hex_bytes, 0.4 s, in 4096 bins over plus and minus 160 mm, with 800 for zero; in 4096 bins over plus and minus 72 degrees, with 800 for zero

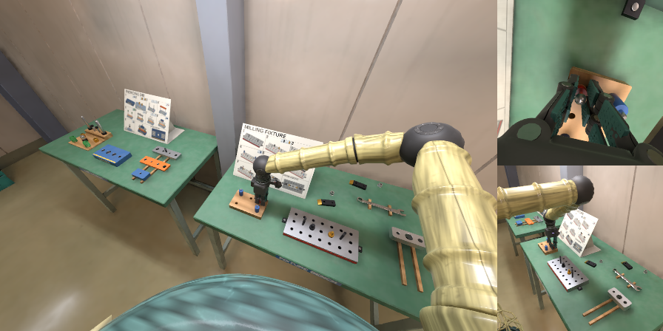R 61 751 526, 0 100 -1, -41 0 -91, 17. Base. Camera 1646, 0 70 71, 100 0 0

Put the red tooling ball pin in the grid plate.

8078005DC800800800EEA800800800
